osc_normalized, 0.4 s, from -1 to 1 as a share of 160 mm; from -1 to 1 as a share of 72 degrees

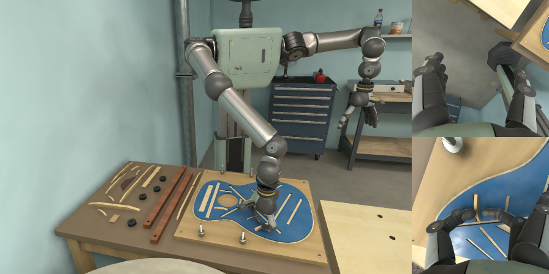R 612 -104 31, -6 -3 -100, -95 -31 7, 9, tips 0 -17 129, 23 102 129, 0 10 130, -23 102 129. L 371 415 276, -1 1 -100, 0 -100 -1, 126, tips 0 76 145, 23 -74 147, 0 -74 147, -23 -74 147. Base. Camera 1226 -391 670, -90 15 -41, 17 98 -3

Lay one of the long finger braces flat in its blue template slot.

[0.000, 0.000, 0.000, 0.000, 0.000, 0.000, 0.96, 0.000, 0.022, -0.004, 0.000, -0.014, 0.014, 0.000, -0.014, -0.012, 0.000, -0.019, 0.019, 0.000, 0.000, 0.000, 0.000, 0.000, 0.000, -1.00, 0.000, 0.000, 0.000, 0.000, 0.000, 0.000, 0.000, 0.000, 0.000, 0.000, 0.000, 0.000, 0.000, 0.000, 0.000]
